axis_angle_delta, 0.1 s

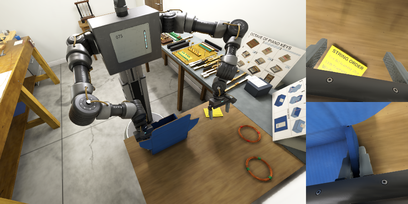R 505 -132 851, 52 -1 -86, -1 -100 0, 10. L 542 339 894, 29 0 -96, -7 -100 -2, 110. Base. Camera 887 -210 1632, -64 24 -73, 44 89 -10

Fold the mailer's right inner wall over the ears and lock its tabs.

right position: 0.0 0.0 -0.1; rotation: 0.02 -1.00 -0.01 0.6; gripper: 0.9
left position: 2.1 3.5 -1.2; rotation: -0.41 -0.01 0.91 2.7
base: 0.0 0.0 0.0
